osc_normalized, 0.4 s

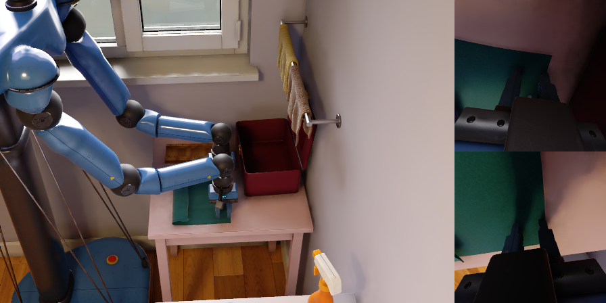R 546 -50 14, 1 0 -100, 100 1 1, 27. L 546 106 14, 0 -1 -100, 100 0 0, 29. Base. Camera 495 -1392 1468, 4 75 -66, 100 -5 0

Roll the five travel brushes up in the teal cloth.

[-0.004, -0.003, 0.005, 0.000, 0.000, 0.000, 0.56, 0.001, 0.000, -0.004, 0.000, 0.000, 0.000, 0.56, 0.000, 0.000, 0.000]
